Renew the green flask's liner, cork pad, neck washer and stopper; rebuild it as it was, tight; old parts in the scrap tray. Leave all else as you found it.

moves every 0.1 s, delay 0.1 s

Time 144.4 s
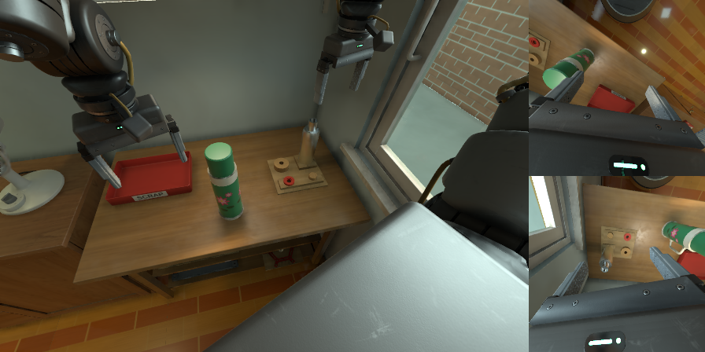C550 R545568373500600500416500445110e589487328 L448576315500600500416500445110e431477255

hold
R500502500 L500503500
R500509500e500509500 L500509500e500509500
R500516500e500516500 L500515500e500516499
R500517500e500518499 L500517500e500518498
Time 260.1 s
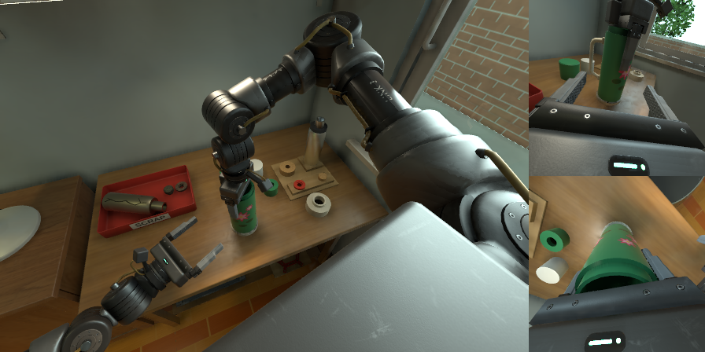C550 R484633335500600500454500411083e533540360 L464633312567500574574500433102e375611219

hold
R500503500
R500503500500500500500
hold
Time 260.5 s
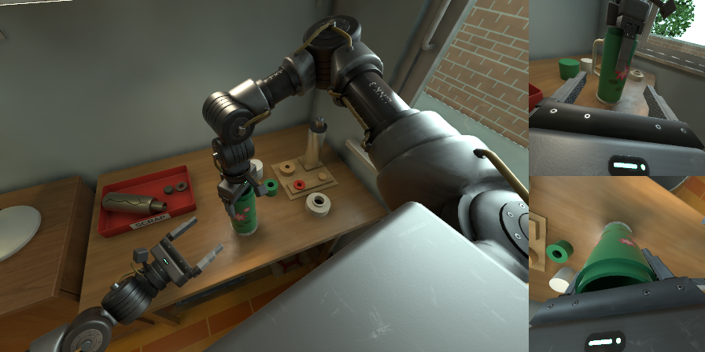C550 R484634335500600500450500414083e533540361 L464633312567500574574500433102e375611219

hold
R500503500500476500500
R500503500500453500500e498496499
R500503500500443500500
R500503500500442500500
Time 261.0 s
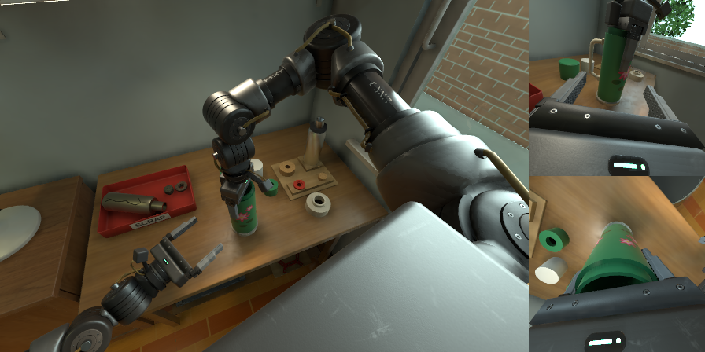C550 R484634335500600500489500401083e533539360 L464633312567500574574500433102e374611220

R500503500500442500500e498495499
R500503500500441500500
R500503500500441500500
R500503500500442500500
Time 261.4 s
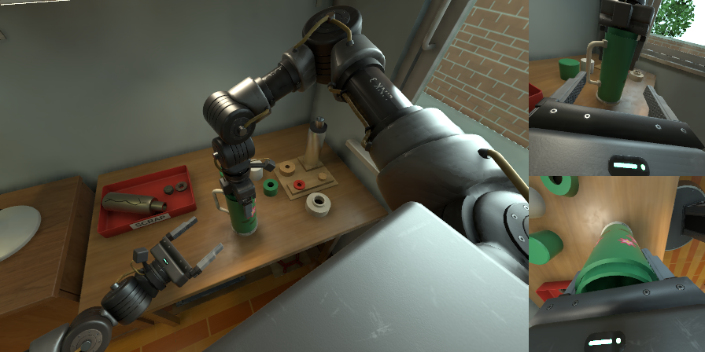C550 R484634335500600500566500425083e532537360 L464633312567500574574501433102e374611220

R500503500500441500500e498495499
R500503500500442500500
R500503500500442500500
R500503500500442500500e496496498
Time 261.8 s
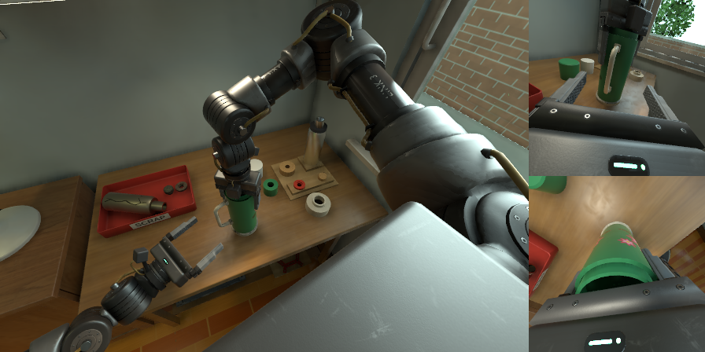C550 R484634335500600500600500497083e531535359 L464633312567500574574500433102e374611220

R500503500500441500500
R500503500500441500500
R500503500500441500500e496495498
R500503500500442500500
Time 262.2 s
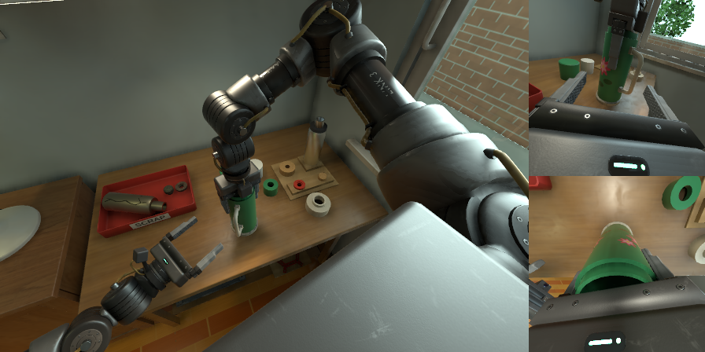C550 R484633335500600500570500572083e530532359 L464633312567500574574500433102e374611220

R500503500500441500500
R500503500500441500500e496495498
R500503500500441500500
R500503500500441500500
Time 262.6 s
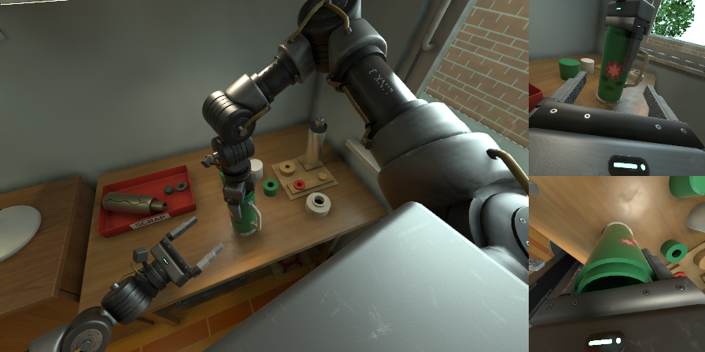C550 R484634335500600500493500600083e529529358 L464633312567500574574500433102e374611219

R499503500500442500500
R500503500500441500500e496494497
R500503500500442500500
R500503500500442500500
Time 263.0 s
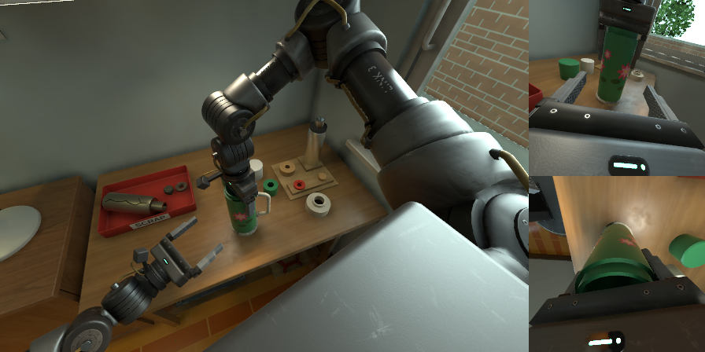C550 R484633335500600500422500563083e528527356 L464633312567500574574500433102e374611219

R500503500500441500500
R500502500500446500500e495495497
R500500500500465500500
R500497500500489500500
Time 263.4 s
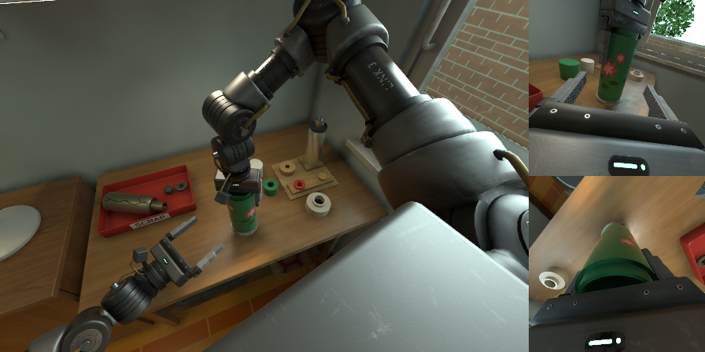C550 R484633335500600500400500490083e527525355 L464633312567500574574500433102e374611219

R500496500500517500500
R500497500500539500500
R500499499500550500500e502504502
R500499499500552500500
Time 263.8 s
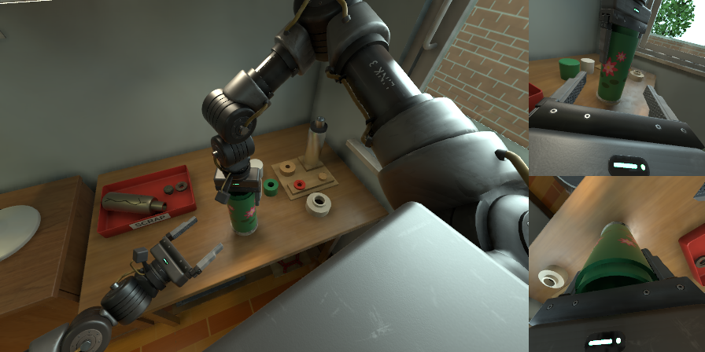C550 R484632335500600500403500522083e528526356 L464633312567500574574500433102e375611219

R500499499500552500500
R500499500500552500500e502503501
R500499500500552500500
R500499500500552500500
